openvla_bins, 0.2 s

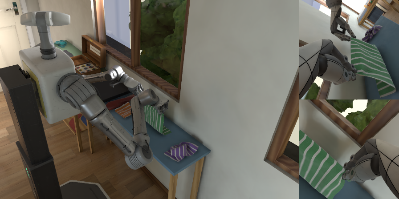R 69 75 1629, 9 75 65, 66 -54 52, 0, tips 17 43 136, 27 55 136, 7 56 137, -11 47 60. L -57 -17 1761, 50 67 54, -65 -12 75, 0, tips 17 -43 135, 26 -52 135, 7 -55 137, -11 -46 60. Base. Camera 1137, 3 -83 -56

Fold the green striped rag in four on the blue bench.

118 141 128 128 128 128 0 128 128 128 128 128 128 128 128 128 128 128 128 118 142 128 129 129 125 0 128 128 128 128 128 128 128 128 128 128 128 128 128 128 128
